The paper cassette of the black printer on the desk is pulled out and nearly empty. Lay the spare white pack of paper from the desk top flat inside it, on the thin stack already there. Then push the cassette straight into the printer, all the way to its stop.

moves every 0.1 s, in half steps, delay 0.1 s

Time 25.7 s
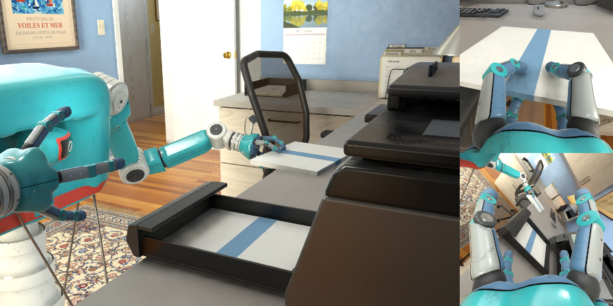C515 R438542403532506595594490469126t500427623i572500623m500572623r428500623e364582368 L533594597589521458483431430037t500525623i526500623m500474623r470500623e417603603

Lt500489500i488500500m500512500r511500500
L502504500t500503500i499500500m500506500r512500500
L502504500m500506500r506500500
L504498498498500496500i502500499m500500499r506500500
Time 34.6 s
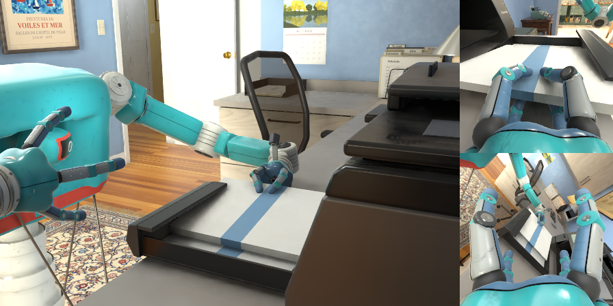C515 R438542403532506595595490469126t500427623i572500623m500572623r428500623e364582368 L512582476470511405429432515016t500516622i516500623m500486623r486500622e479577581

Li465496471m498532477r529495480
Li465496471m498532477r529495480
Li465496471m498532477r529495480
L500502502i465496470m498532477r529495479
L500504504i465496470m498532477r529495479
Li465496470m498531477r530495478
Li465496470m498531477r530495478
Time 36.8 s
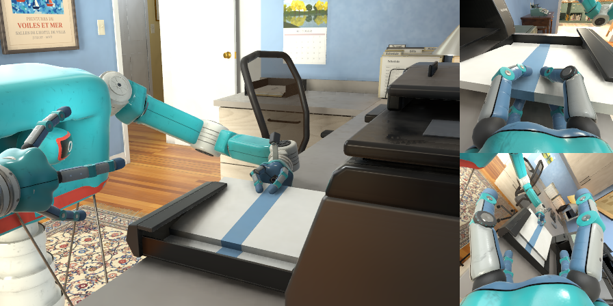C515 R438542403532506595595490469126t500427623i572500623m500572623r428500623e364582368 L512582476470511405428432514018t500517622i518500623m500486623r485500623e480577581

Lt500503500i503500500m500496500r496500500
Lt500510500i509500499m500487500r488500500
Lt500512500i511500499m500487500r487500500
Lt500508500i508500499m500490500r491500500
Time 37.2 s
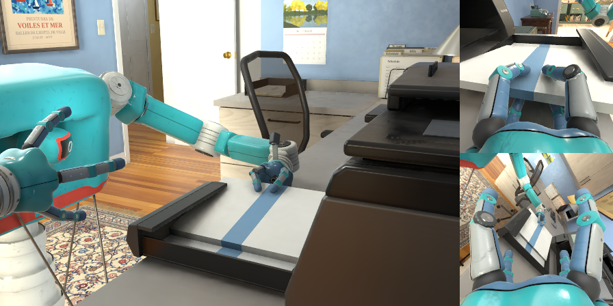C515 R438542403532506595595490469126t500427623i572500623m500572623r428500623e364582368 L512582476470511405429431515028t500522623i522500623m500480623r480500623e479577581

Lt500502500i503500500m500496500
Lt500501500i503500500m500496500r496500500
L506498518512500498500
Rt500502500i499500500m500499500r501500500 L513494542524498494500t500502500
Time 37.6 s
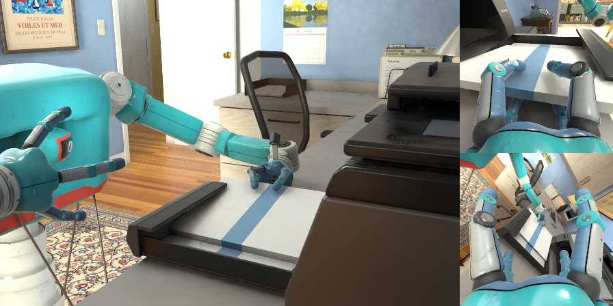C515 R438542403532506595595490469126t500427623i572500623m500572623r428500623e364582368 L512582476470511405429431515045t500530623i529500623m500471623r471500623e479577581

R500508520496510504500t500505500i495500500m500495500r505500500 L517488548530498493500t500504500i504500500m500496500r496500500
R505520544492522512500t500506500i494500500m500494500r506500500 L517486540532500493500
R507528558490530518500t500507501i495500501m500495501r505500501 L518482524532500493500
R509530560490532520500t500508502i487500503m500487503r513500503 L520482512532500491500
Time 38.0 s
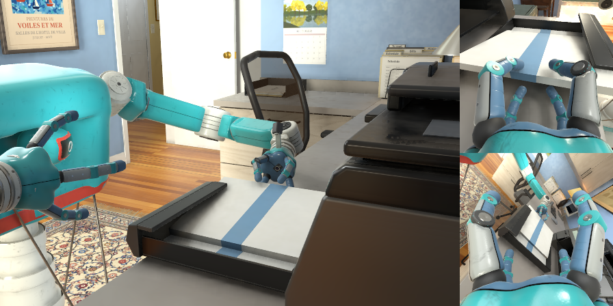C515 R439544407539511592592493462122t500432623i568500624m500568624r432500624e361583368 L515580485472531409426433500053t500534623i533500623m500467623r467500623e482566587

R509528562490530518500t500502500i496500500m500496500r504500500 L522480500532500491500
R507528562490530518500t500507499i492500499m500492499r508500499 L524478490532500491500
R507528562490532518500t500507499i495500498m500495498r505500498 L510484480526500492500
R507528562490532518500t500508499i492500499m500492499r508500499 L492494472516500494500
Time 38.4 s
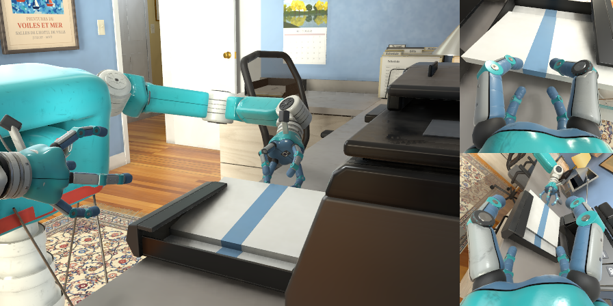C515 R442550421556525579581502442108t500438624i560500625m500560625r440500625e355581365 L520577485475554420421440485055t500534623i534500623m500466623r466500623e488553584

R509528562492530518500t500507499i490500499m500490499r510500499 L481502466510500496500
R509528562492530518500t500507500i489500500m500489500r511500500 L477502462508500496500
R509526560490530518500t500507500i489500500m500489500r511500500 L475504460506500498500
R509526560490532518500t500507500i488500500m500488500r512500500e594500524 L477506462e508490476
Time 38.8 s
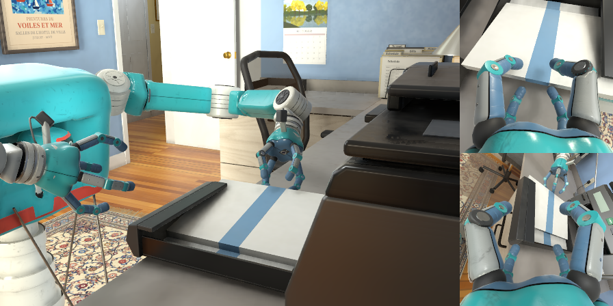C515 R444557434568539562565507424087t500449623i549500623m500549623r451500623e359575362 L517576478477563425419445479055t500534623i534500623m500466623r465500623e490550579

R511518552492526512500t500507500i488500500m500488500r512500500e599550562 L484504472
R509510532494516506500t500507500i493500500m500493500r507500500e586606612 L490502484500500500500r501500500
R504508514498512506500t500510500i495500500m500495500r505500500e569626653 L492502490r501500500
R504508510498510504500t500504500i493500499m500493499r507500499e559610679 L494502492r501500501
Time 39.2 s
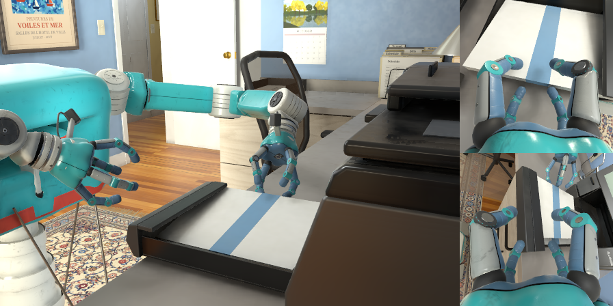C515 R447561444574549547550506414066t500457623i536500623m500536623r464500623e378586376 L514577472477564426419445478055t500534623i534500623m500466623r465500623e492549575

R502510512498510504500t500511498i482500495m500482495r518500495e555580693 L494502494
R498514514498508510500t500505500i498500500m500498500r502500500e543546679 L494502494
R498514516498508510500t500508498i493500498m500493498r507500498e530516625 L494502494r501500500
R500510518496508506500t500500501i502500502m500502502r498500502e519502576 L494500492502500498500r501500500
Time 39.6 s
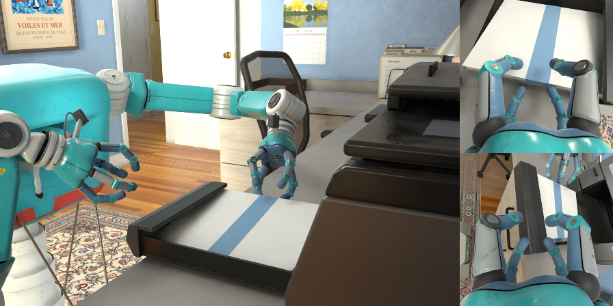C515 R447562446575552541544508411044t500467622i525500621m500525621r475500621e388605415 L513577471477564426419445478055t500534623i534500623m500466623r466500623e492549574

R501514532494514508500t500504500e519494532 L492502488
R507520552492524514500t500504501i500500501m500500501r500500501e530476479 L488502482t500502500i502500500m500498500r498500500
R511526564490530518500t500510501i496500501m500496501r504500501e553448427 L492486494500498500500t500503500i503500500m500497500
R511528564490530518500t500505500i494500500m500494500r506500500e578410399 L504460516t500502500m500498500
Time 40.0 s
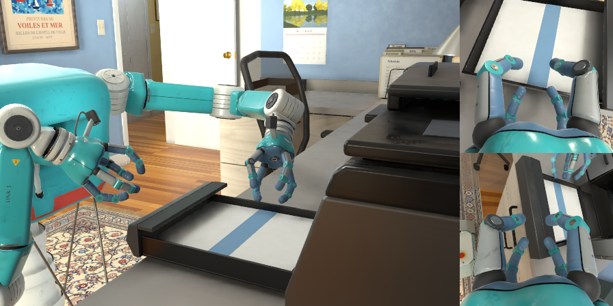C515 R448566453575559530533507406042t500471623i527500623m500527623r473500623e391604422 L512577468477565427419446478056t500535623i535500623m500466623r466500623e493549572

R511532560492528518500t500511500i489500500m500489500r511500500e588386414 L511448542502494500500t500506500i506500500m500494500r494500499
R511534554494528516500t500505498i493500497m500493497r507500497e585384451 L513452560504492500500t500502500i502500500m500498500r497500499
R513540540494522514500t500501500i499500500m500499500r501500500e558422489 L513458576506488498500t500509500i509500500m500490500r490500499
R516546526496516510500t500504500i496500500m500496500r504500500e524472512 L512462588508486498500t500502500i502500500m500498500r497500500
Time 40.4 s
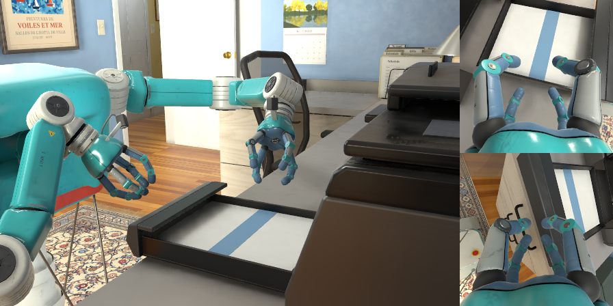C515 R451572465571570509510502401023t500482623i518500623m500518623r482500623e408583406 L514568475480566427420447473065t500540623i539500623m500461623r462500623e491543578

R518550512498510506500t500503501i498500502m500498502r502500502e500506508 L512464596510484498500t500509500i510500500m500490500r490500500
R522556498500504504500t500504500i496500500m500496500r504500500e484516494 L512468598510484498500t500509500i509500500m500491500r491500500
R516544494t500506497i492500496m500492496r508500496 L509478568508488498500t500508500r492500500
R506518496t500501500i499500500m500499500r501500500 L504490528i505500500
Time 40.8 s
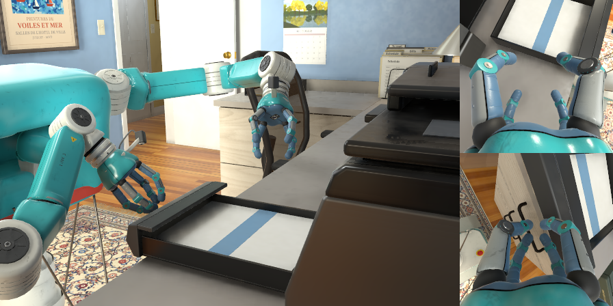C515 R455583468567574501501500400018t500484623i516500623m500516623r484500623e409581406 L517560496490571430423450461081t500548623i547500623m500453623r453500623e484534593

Rt500504498i494500497m500494497r506500497
Rt500509496i487500493m500487493r513500493
Rt500514492i480500488m500480488r520500488
Rt500509495i486500492m500486492r514500492
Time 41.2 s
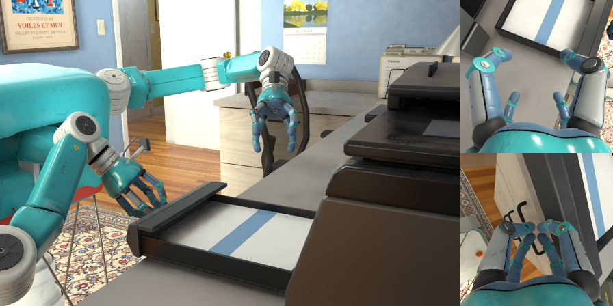C515 R456585467567574501502500400005t500490621i509500620m500509620r491500620e408582405 L518558499492572431424451458089t500552623i551500623m500449623r449500623e483532596

R498502502t500494504i508500505m500507505r492500505 L498502500
Ri508500505r492500505
Rm500506503
hold
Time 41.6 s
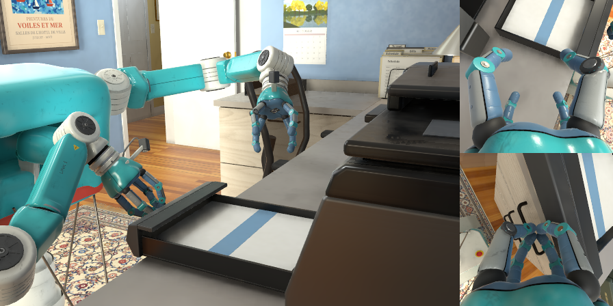C515 R456585468567574501502500400008t500489622i510500622m500511622r490500622e408582405 L518558499492572431423451458089t500552623i552500623m500449623r449500623e483532596

Rt500499500
hold
R500502498
R510504492
R524504482
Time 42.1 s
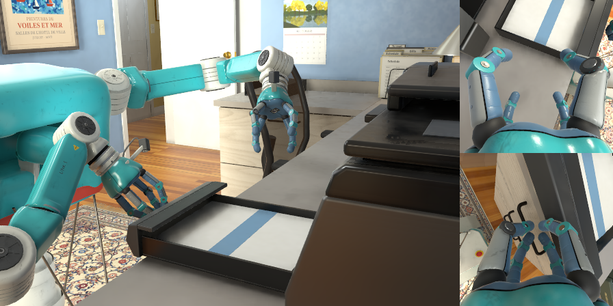C515 R457585467567574501502500400013t500486623i513500623m500513623r486500623e408582405 L518559499492572431423451458089t500552623i552500623m500449623r449500623e483532596

R536504475
R549504469
R565506461m500503502e502480476
R575506455i503500501e504476476
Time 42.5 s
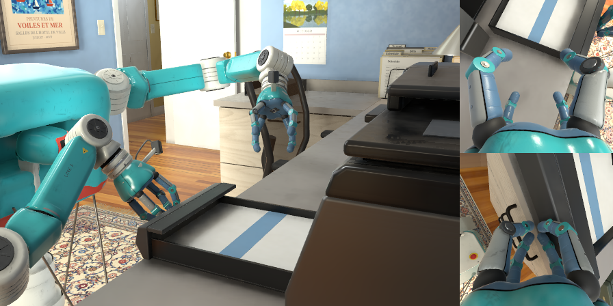C515 R465586462567574502502500400011t500486623i511500622m500511622r486500623e407582402 L517558499492572431423451458089t500552623i552500623m500449623r449500623e483532596

R583506451m500505502e506476480
R585506449i504500502m500505503e508476486
R587504450m500506503e512474490
R587504448498502500500i505500502m500507503e514472494
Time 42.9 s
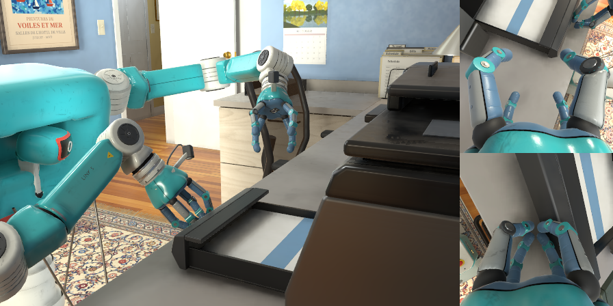C515 R482586453567574502502501400011t500486623i511500622m500510622r486500623e408577397 L517558499492572431423451458089t500552623i552500623m500449623r449500623e483532596

R589506448e518470500
R587506450i506500502m500508503e518470504
R583504451m500507503
R577502455
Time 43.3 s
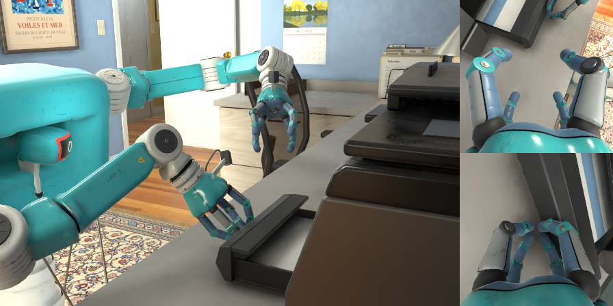C515 R500586442567575501501500400013t500486623i512500622m500513623r486500623e411571397 L518558499492572431423451458089t500552623i552500623m500449623r449500623e483532596

R567502459i506500503
R557502467
R546502473
R534502479
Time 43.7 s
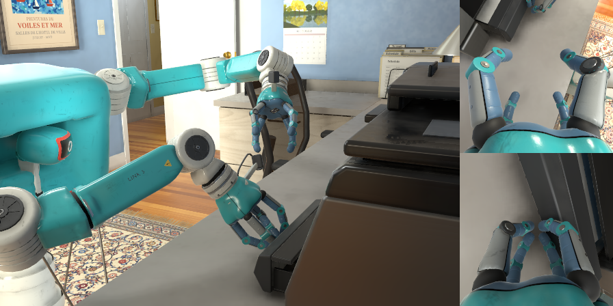C515 R514586435567575501501500400015t500486623i513500623m500515624r486500623e416566401 L518558499492572431423451458089t500552623i552500623m500449623r449500623e483532596

R518502488m500504501
hold
Ri505500502
hold
R502502498m500502500
R506502496
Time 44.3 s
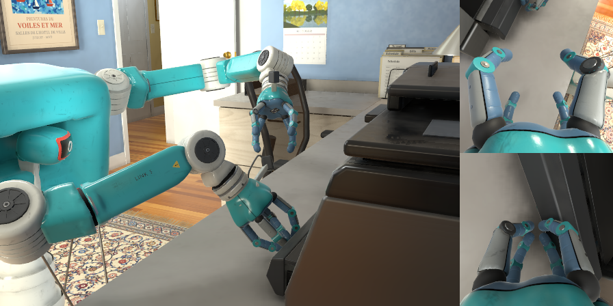C515 R517586433567574501501500400015t500486623i514500623m500515624r486500623e417564403 L518558499492572431423451458089t500552623i552500623m500449623r449500623e483532596

R508502494
R510502492
R512504490m500502501
R500502500500500500500
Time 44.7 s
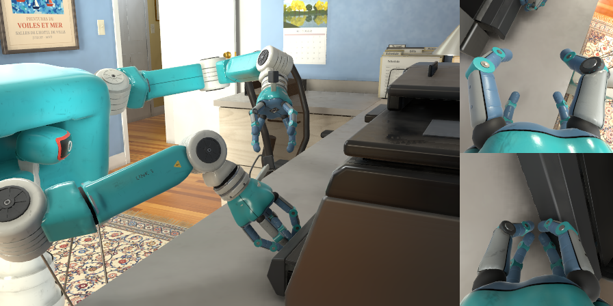C515 R518586433567574501501501400014t500486623i512500622m500514623r486500623e417564403 L517558499492572431423451458089t500552623i552500623m500449623r449500623e483532596

Ri507500503
R500504498i507500503
hold
hold
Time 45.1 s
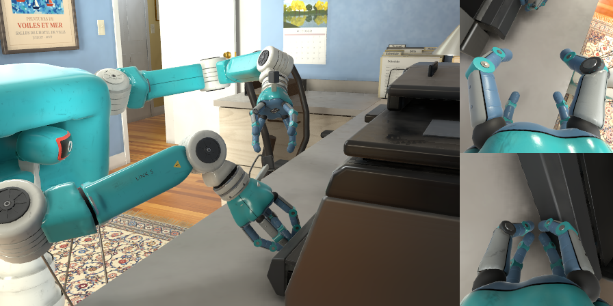C515 R517586433567574502502501400015t500486623i513500623m500515623r486500623e417564403 L518558499492572431423451458089t500552623i552500623m500449623r449500623e483532596

Ri507500502m500501501
hold
R502504496498500500500
R506504494
R510502492i507500503
R512502490
R514504488m500502501
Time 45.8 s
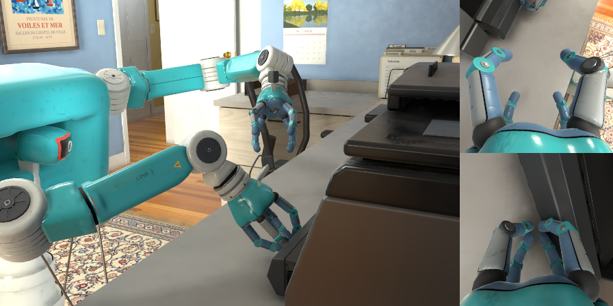C515 R518586433567575502502500400013t500486623i513500622m500513623r486500623e418564403 L517558499492572431423451458089t500552623i552500623m500449623r449500623e483532596

R516504486i509500504m500503501
R500504500500500500500
R498504498i511500505m500505502
Ri511500505m500505502
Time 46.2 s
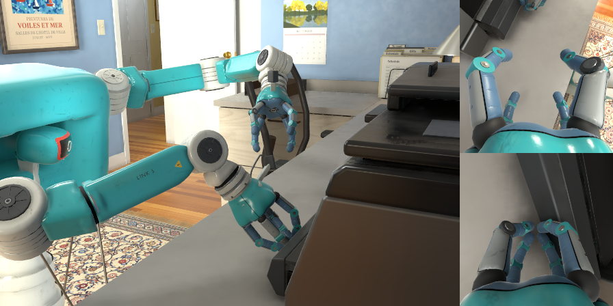C515 R518586433567575502502500400012t500486623i512500622m500512622r486500623e418564403 L517558499492572431423451458089t500552623i552500623m500449623r449500623e483532596

Rm500503501
hold
Ri511500504
R500502498t500497500i514500503m500505500r497500500
R484498506498502498500t500496500i517500503m500507501r495500500
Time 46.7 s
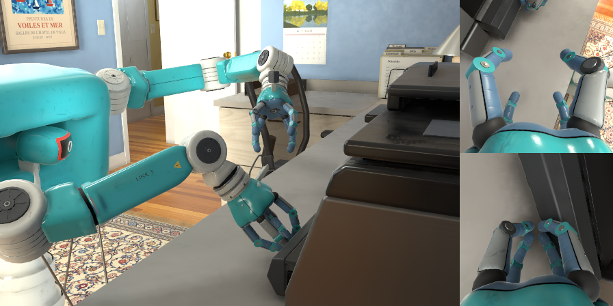C515 R517586433567575502503501400014t500486623i513500623m500514623r486500623e417564403 L518558499492572431423451458089t500552623i552500623m500449623r449500623e483532596

R464492517t500497500i515500503r497500500
R450486527t500492500i512500500m500507500r492500500
R447478531t500497500i497500498m500501499r497500500
R449474531t500490500i502500497m500508499r489500500e492500486
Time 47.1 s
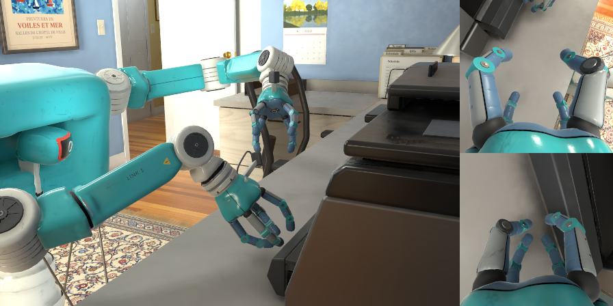C515 R511584436567574501502500400025t500482623i528500626m500521624r482500623e415567400 L518559499492572431423451458089t500552623i552500623m500449623r449500623e483532596

R450472527t500497500i496500498m500502500r496500500e496496486
R448470527t500490500i506500499m500510500r489500500e498496490
R449468529t500497500i501500500m500503500r497500500e500494496
R449464529t500490500i509500500m500510500r490500500e502492498
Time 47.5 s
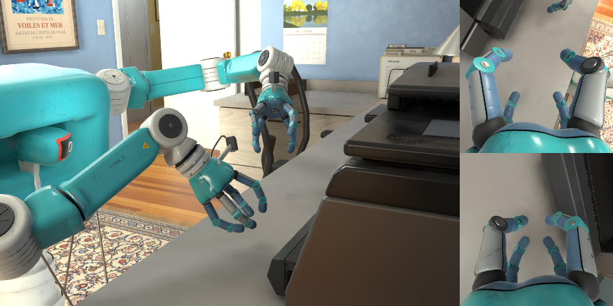C515 R500578442567574501502499400038t500474623i527500623m500526623r474500623e413568398 L518559499492572431423451458089t500552623i552500623m500449623r449500623e483532596

R452468527t500485500i515500500m500516500r484500500e504492500
R470480517i515500500e504492500
R488492508502500500500
R498500502
